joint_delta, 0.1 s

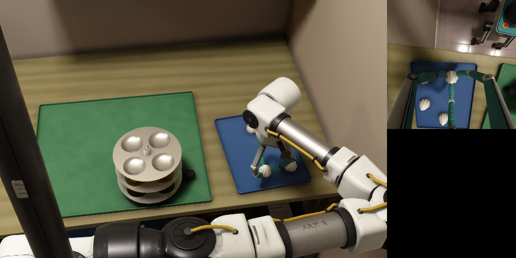R joints 84 87 -84 124 86 -86 -33, 443 -452 57, 1 -1 -100, 33 94 0, 31, tips 0 -21 200, 18 11 199, -20 12 199. Torso joints 294. Base. Camera -328 -182 1164, 64 -6 -76, -8 -100 1

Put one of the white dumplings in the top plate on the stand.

R528470537554541446583485t500504499i495496498m504497499 B500500500
